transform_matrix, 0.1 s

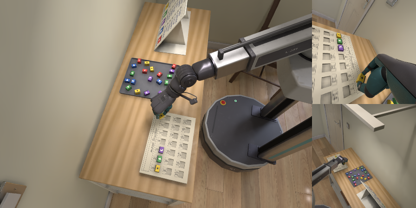R 584 406 75, 1 -1 -100, 65 76 0, 5, tips 15 29 122, 15 65 123, 7 33 70, -8 29 65, -17 31 57. Base. Camera 496 779 855, 14 -47 -87, -95 -31 1
matrix: -0.756 0.655 0.011 0.584 0.655 0.756 -0.013 0.406 -0.017 -0.003 -1.000 0.075; gripper: 0.005; thumb: 0.015 0.029 0.122; index: 0.015 0.065 0.123; middle: 0.007 0.033 0.070; ring: -0.008 0.029 0.065; little: -0.017 0.031 0.057
base: 0.000 0.000 0.000

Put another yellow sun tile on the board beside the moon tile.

matrix: -0.854 0.521 0.009 0.576 0.521 0.854 -0.004 0.421 -0.010 0.001 -1.000 0.074; gripper: 0.000; thumb: 0.016 0.044 0.118; index: 0.018 0.051 0.119; ring: -0.008 0.029 0.063; little: -0.017 0.031 0.058
